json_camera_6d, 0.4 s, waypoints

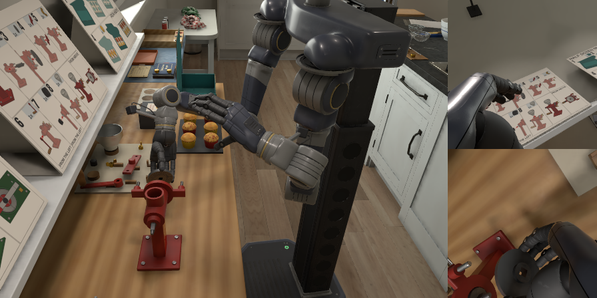R -181 75 1044, 17 74 -65, -28 67 69, 62, tips 15 10 125, 21 86 126, 4 86 125, -13 79 121, -27 81 109. L -33 -57 830, -80 7 60, 35 86 37, 96, tips 15 12 123, 21 -106 124, 4 -106 125, -13 -107 122, -28 -104 102. Base. Camera 781, 2 -84 -54
{"right": {"position": [-0.181, 0.075, 1.044], "rotation": [-0.943, -0.064, -0.325, -0.283, 0.666, 0.690], "gripper": 0.062, "thumb": [0.015, 0.010, 0.125], "index": [0.021, 0.086, 0.126], "middle": [0.004, 0.086, 0.125], "ring": [-0.013, 0.079, 0.121], "little": [-0.027, 0.081, 0.109]}, "left": {"position": [-0.033, -0.057, 0.830], "rotation": [0.488, -0.506, 0.712, 0.348, 0.860, 0.372], "gripper": 0.096, "thumb": [0.015, 0.012, 0.123], "index": [0.021, -0.106, 0.124], "middle": [0.004, -0.106, 0.125], "ring": [-0.013, -0.107, 0.122], "little": [-0.028, -0.104, 0.102]}, "base": [0.000, 0.000, 0.000]}

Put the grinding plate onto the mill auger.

{"right": {"position": [-0.173, 0.080, 1.018], "rotation": [-0.999, 0.037, -0.041, 0.009, 0.839, 0.543], "gripper": 0.047, "thumb": [0.018, 0.047, 0.116], "index": [0.020, 0.063, 0.123], "middle": [0.005, 0.072, 0.122], "ring": [-0.012, 0.076, 0.121], "little": [-0.027, 0.082, 0.109]}, "left": {"position": [-0.032, -0.057, 0.830], "rotation": [0.488, -0.504, 0.713, 0.347, 0.861, 0.371], "gripper": 0.096, "thumb": [0.015, 0.012, 0.123], "index": [0.021, -0.106, 0.124], "middle": [0.004, -0.106, 0.125], "ring": [-0.013, -0.107, 0.122], "little": [-0.028, -0.104, 0.102]}, "base": [0.000, 0.000, 0.000]}
